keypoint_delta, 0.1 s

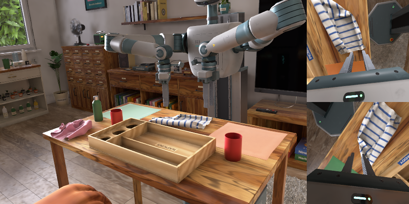R 43 381 1268, 0 100 0, -15 0 -99, 30. L 242 368 1167, 0 100 0, 63 0 77, 35. Base. Camera 460, -2 28 96, 100 6 0

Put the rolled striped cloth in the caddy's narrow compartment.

R501505491491500501511500499 L500500500501501500501501500 B500500500
